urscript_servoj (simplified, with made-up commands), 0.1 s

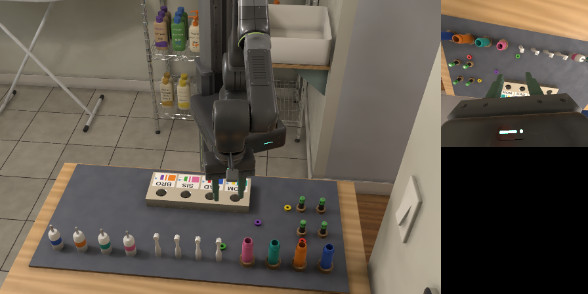R joints 17 34 76 0 70 -6, 538 -220 202, -1 0 -100, -19 -98 1, 48. Torso joints 504. Base. Camera 1273 -495 1026, -72 25 -65, 33 94 0
servoj([0.3040, 0.5985, 1.3275, -0.0073, 1.2196, -0.1056])
rq_move(144)
set_torso([0.504])
set_base([0.000, 0.000, 0.0000])

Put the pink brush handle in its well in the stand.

servoj([0.2578, 0.6952, 1.2750, 0.0021, 1.1677, 0.0682])
set_base([0.000, 0.000, 0.0003])
